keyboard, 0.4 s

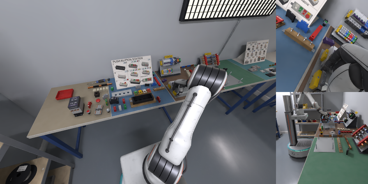R 383 702 697, -1 100 1, -26 -1 97, 30, tips 20 32 176, 22 103 178, 9 64 89, -14 61 79, -32 59 72. Base. Head -19 45. Camera 1588, 0 71 71, 100 0 0

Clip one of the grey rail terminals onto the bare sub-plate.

> f13 s1 x15 thumb 2 16 -7 index 2 -15 -6
